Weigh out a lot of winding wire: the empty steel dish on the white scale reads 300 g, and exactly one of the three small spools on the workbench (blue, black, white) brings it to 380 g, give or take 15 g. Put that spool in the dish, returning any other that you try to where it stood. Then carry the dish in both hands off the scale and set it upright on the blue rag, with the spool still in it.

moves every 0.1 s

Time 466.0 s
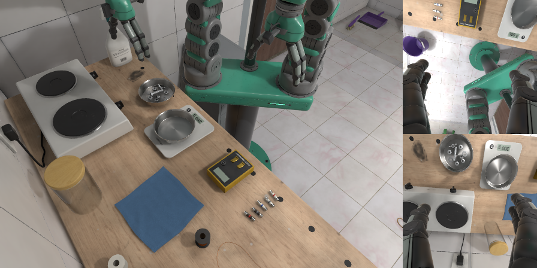C552 R446619426500600500573500431126t500425646i512574647m488574647e487544473 L548613392500600500427500569126t500575645i512426647m488426647e582545445

Lt500499500i500501500m500501500
L498502496t500494500i500506500m500506500
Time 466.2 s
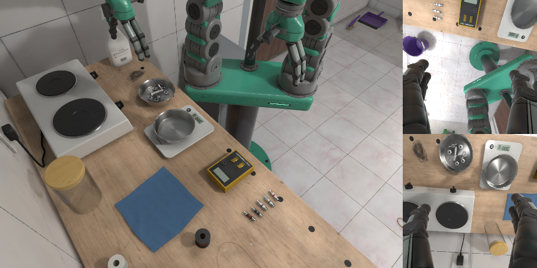C552 R446619426500600500573500431126t500425646i512574647m488574647e487544473 L548613392500600500427500569126t500574646i512427647m488427647e582545445

L495505491t500488500i500512500m500512500
L490511482t500488500i500512500m500512500
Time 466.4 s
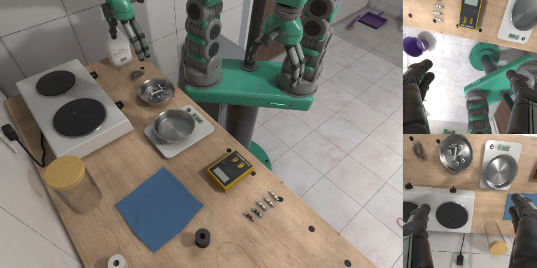C552 R446619426500600500573500431126t500425646i512574647m488574647e487544473 L547614390500600500427500569115t500567646i512435647m488435647e581546443

L485517472499499501500t500490500i500511500m500511500
L480522463497498502500t500493500i500511500m500511500
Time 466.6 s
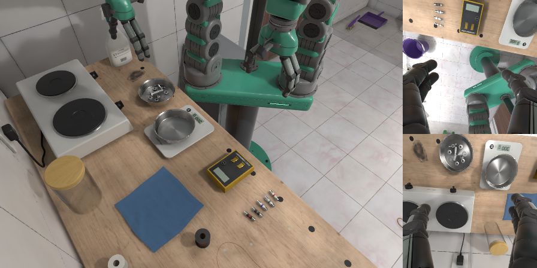C552 R446619426500600500573500431126t500425646i512574647m488574647e487544473 L543618383499600500427500568103t500561646i512441647m488441647e578548438

L475525456495496503500t500495500i500511500m500511500
L472529451495496503500t500495500i500511500m500511500
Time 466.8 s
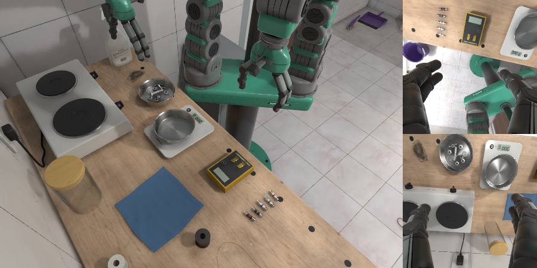C552 R446619426500600500573500431126t500425646i512574647m488574647e487544473 L538624373498600497425501566093t500558646i512448647m488448647e574552431

L471529448494496504500t500494500i500504500m500504500
L472530448494495504500t500493500i500504500m500504500
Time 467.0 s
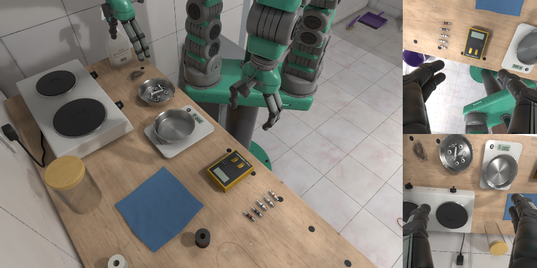C552 R446619426500600500573500431126t500425646i512574647m488574647e487544473 L532630362496600494423501564086t500554646i512451647m488451647e569557422

L472531449494495504500t500492500i500503500m500503500
L471532449494495504500t500496500i500507500m500507500
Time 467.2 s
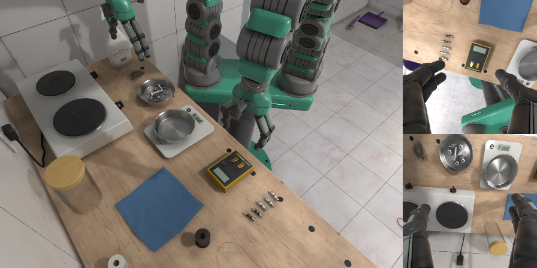C552 R446619426500600500573500431126t500425646i512574647m488574647e487544473 L526636351494599490421501561080t500550646i512453647m488453647e564562414

L471531449494496505500t500501500i500502500m500502500
L472534450494496505500t500498500
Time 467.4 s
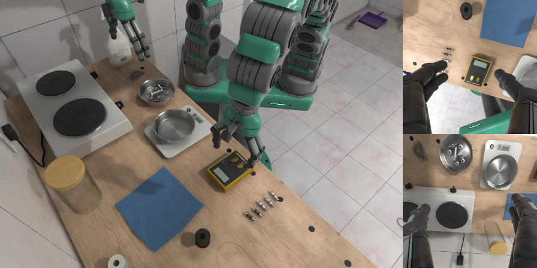C552 R446619426500600500573500431126t500425646i512574647m488574647e487544473 L520643341492599488419501558078t500550646i512456647m488456647e559569405

L473535451493496505500t500490499i500507499m500507499
L473538453494495505500t500498500i500499500m500499500
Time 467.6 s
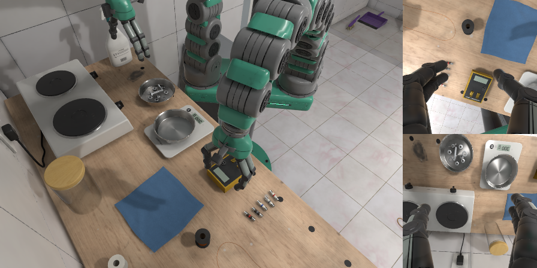C552 R446619426500600500573500431126t500425646i512574647m488574647e487544473 L514651331490598484417501556070t500545646i512458646m488458646e555577398

L475541456495496504500t500500499
L479540462495497504500t500503500
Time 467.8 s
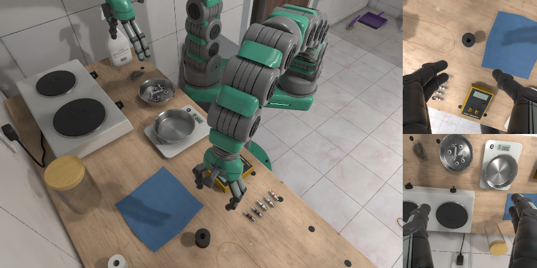C552 R446619426500600500573500431126t500425646i512574647m488574647e487544473 L509659321488598481416500554074t500546646i512456647m488456647e551585390

L484540472496498503500
L489532483
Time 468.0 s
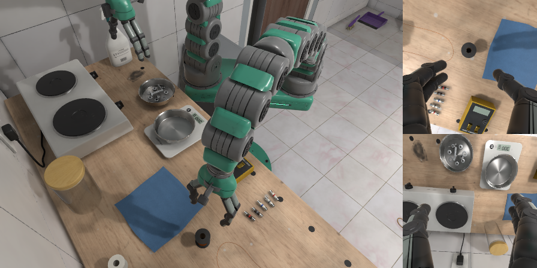C552 R446619426500600500573500431126t500425646i512574647m488574647e487544473 L506668316487597480415500552075t500547645i512455647m488455647e548593385

L493524490
L497512495
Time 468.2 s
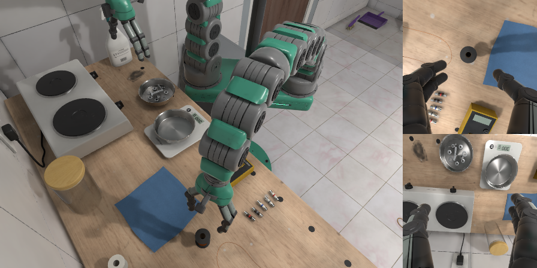C552 R446619426500600500573500431126t500425646i512574647m488574647e487544473 L505671315487597479415500552075t500547646i512455647m488455647e547596383

L499504498
hold
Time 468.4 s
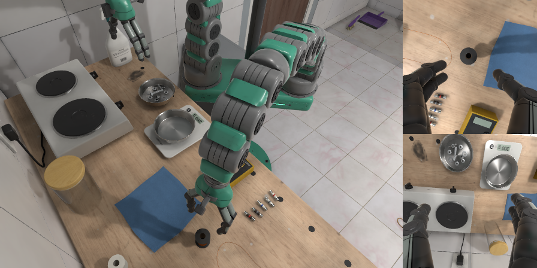C552 R446619426500600500573500431126t500425646i512574647m488574647e487544473 L505672314487597478415500552075t500547646i512455647m488455647e547597383

hold
L500501500
L499507499t500495500i500505500m500505500
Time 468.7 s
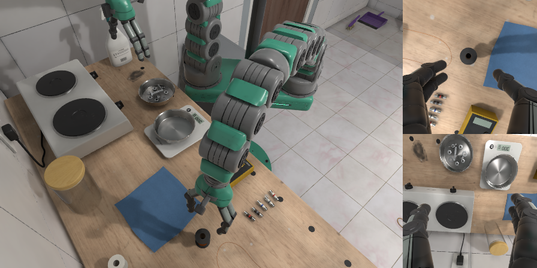C552 R446619426500600500573500431126t500425646i512574647m488574647e487544473 L504672314486597478415500552075t500547646i512455647m488455647e547597383

L498514496
L497525493t500495500
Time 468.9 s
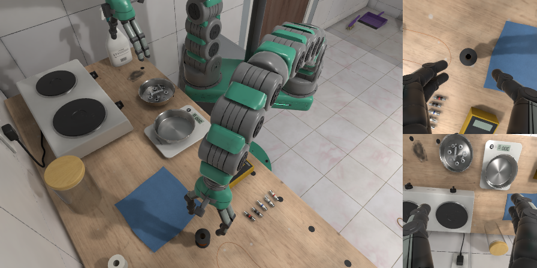C552 R446619426500600500573500431126t500425646i512574647m488574647e487544473 L504675314487597478415500552069t500544646i512458647m488458647e547599382

L496533490t500495500i500505500m500505500
L495537490t500495500i500505500m500505500
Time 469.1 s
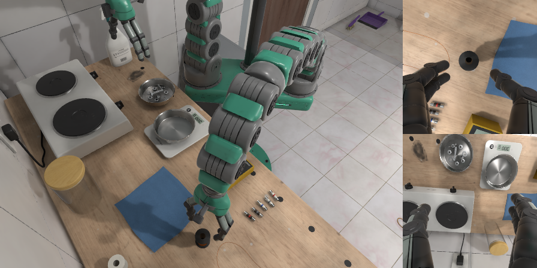C552 R446619426500600500573500431126t500425646i512574647m488574647e487544473 L503682312487597479415500552065t500541646i512460647m488460647e545603380

L496535492t500495500i500505500m500505500
L497526495t500495500i500505500m500505500
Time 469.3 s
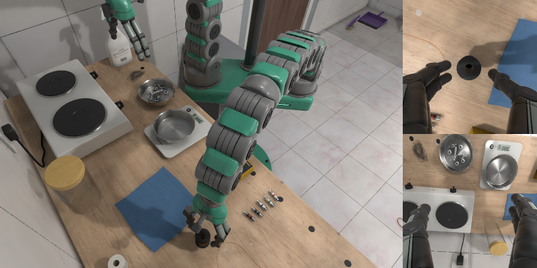C552 R446619426500600500573500431126t500425646i512574647m488574647e487544473 L502688310487597479415500552060t500539646i512462647m488462647e544608377

L498517496t500495500i500505500m500505500
L498509498t500495500i500505500m500505500
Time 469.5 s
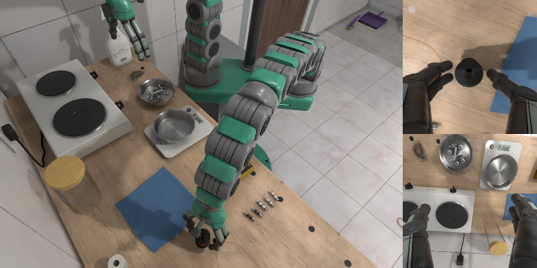C552 R446619426500600500573500431126t500425646i512574647m488574647e487544473 L502693309487597479415500552053t500536646i512465647m488465647e544611376

Lt500495500i500505500m500505500
L500500500t500495500i500505500m500505500
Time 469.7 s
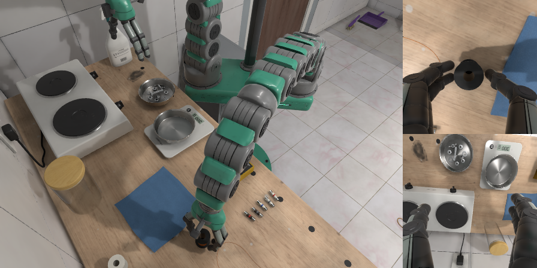C552 R446619426500600500573500431126t500425646i512574647m488574647e487544473 L502694309487597478415500552048t500533646i512468647m488468647e543611376

Lt500495500i500506500m500506500
Lt500495500i500506500m500506500
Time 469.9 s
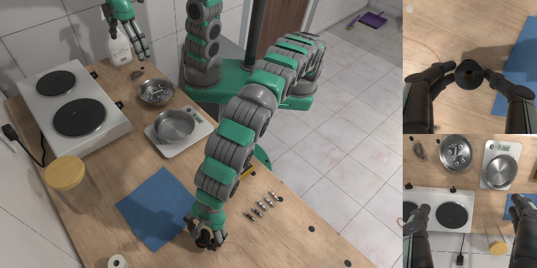C552 R446619426500600500573500431126t500425646i512574647m488574647e487544473 L502694309487597478415500552044t500531646i512470647m488470647e544611376

Lt500495500i500506500m500506500
Lt500495500i500506500m500506500
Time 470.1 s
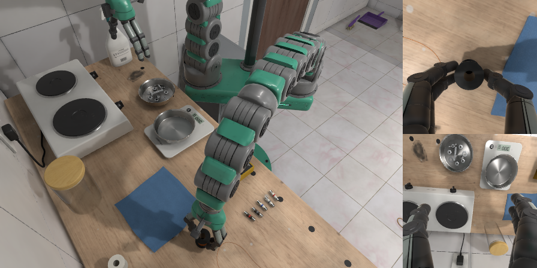C552 R446619426500600500573500431126t500425646i512574647m488574647e487544473 L502694309487597478415500552035t500527646i512474647m488474647e544611376

Lt500495500i500506500m500506500
Lt500495500i500506500m500506500
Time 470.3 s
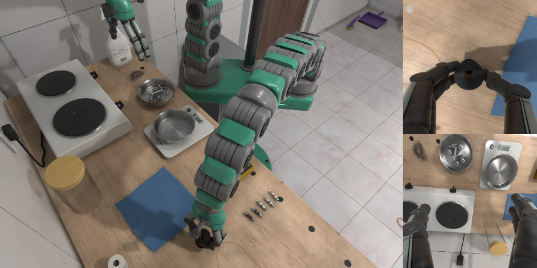C552 R446619426500600500573500431126t500425646i512574647m488574647e487544473 L502694309487597478415500552029t500524646i512478647m488478647e544611376

Lt500495500i500506500m500506500
Lt500497500i500506500m500503500
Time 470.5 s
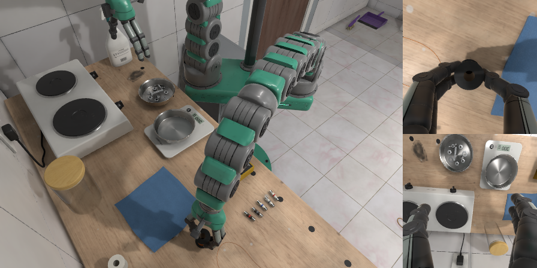C552 R446619426500600500573500431126t500425646i512574647m488574647e487544473 L502694309487597478415500552024t500522646i512481647m488480647e544611376

Lt500497499i500503499m500503499
Lt500491497i500506497m500507497
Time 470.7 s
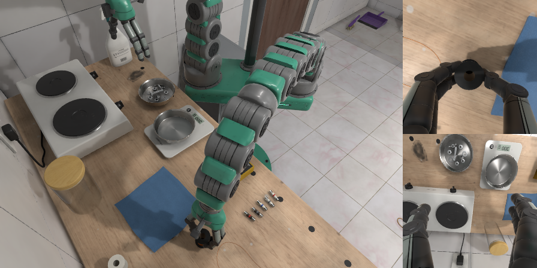C552 R446619426500600500573500431126t500425646i512574647m488574647e487544473 L502694309487597478415500552024t500522646i512482647m488481647e544611376

Lt500486495i500510496m500511496
Lt500484494i500512496m500513496
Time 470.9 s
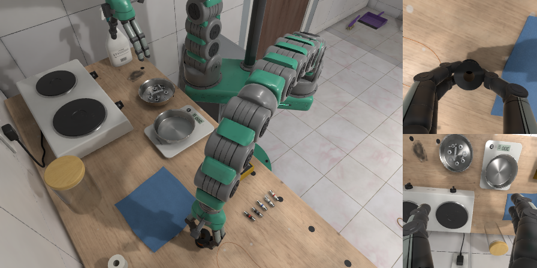C552 R446619426500600500573500431126t500425646i512574647m488574647e487544473 L502694309487597478415500552021t500520645i512482647m488481647e544611376

Li500512496m500513496
Rt500503500i500498500m500498500 L500499500
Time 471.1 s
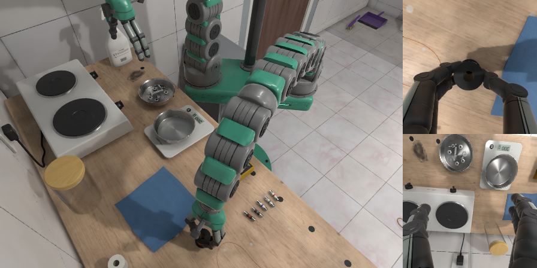C552 R446619426500600500573500431126t500425646i512574647m488574647e487544473 L502694309487597478415500552021t500520645i512482647m488482647e544611376

R499502500500503500500t500508500i500492500m500492500 L500495501
R498504501500508499500t500512500i500488500m500488500 L500490502
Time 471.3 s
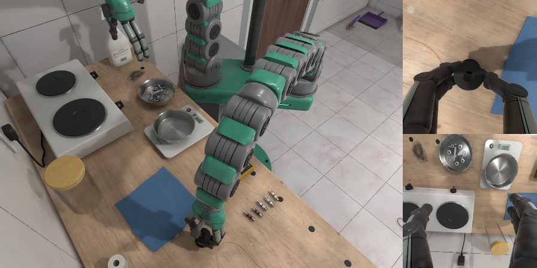C552 R446619426500600500570500429121t500430646i512568647m488568647e487544473 L502693309487597478415500552021t500520645i512482647m488482647e544611376

R498505501499514498500t500511500i500489500m500489500 L500482504
R498505501499519498500t500508499i500490499m500490499 L500475506
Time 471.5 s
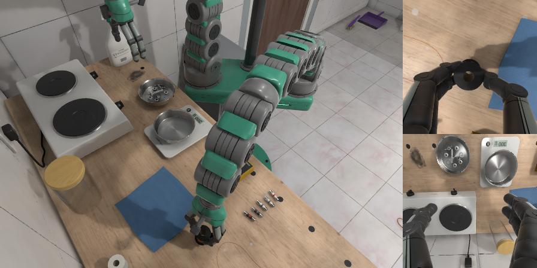C552 R445620426502600499562498421106t500438646i512561647m488561647e486545473 L502689310486597478415500552021t500520645i512482647m488482647e544608377

R497505502500525497500t500506500i500489500m500489500 L499469510
R497505501500531496500t500505500i500489500m500489500 L497465517
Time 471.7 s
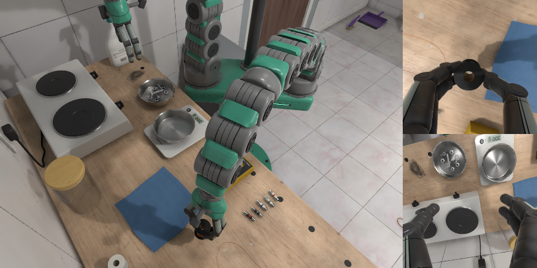C552 R445621426504600499545497411096t500441646i512555647m488555647e486545472 L501682312486596478415500552021t500520645i512482647m488482647e544604380

R497505501500534495500t500506500i500488500m500488500 L494466528500501500500
R497505501500535495500t500507500i500489500m500489500 L491469538500502500500
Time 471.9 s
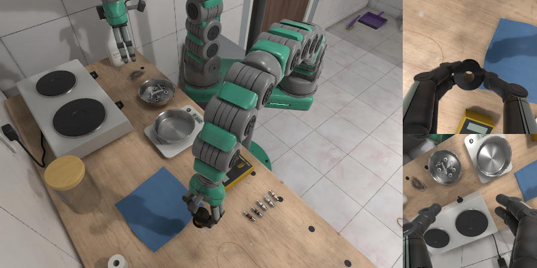C552 R444622427507600497521496402086t500445646i512548647m488548647e486546471 L500675319486596477415500553021t500520645i512482647m488482647e545598385

R497506502501536495500t500508500i500489500m500489500e500504490 L489473545501503500500
R497506501502536495500t500508500i500495500m500495500e500504489 L488482550501503499500
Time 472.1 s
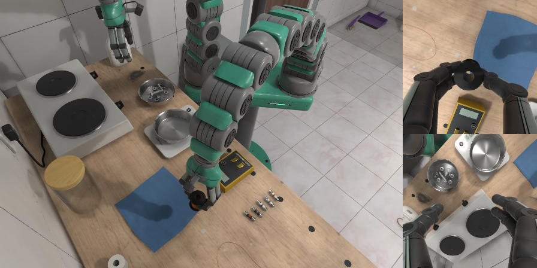C552 R444624427510599496494497400075t500449646i512542647m488542647e486546469 L498670329485596478417500555021t500520645i512482647m488482647e544591392

R497506501502536494500t500509500i500495500m500495500e498504490 L486486552501503499500
R497506501502536494500t500509500 L485492553
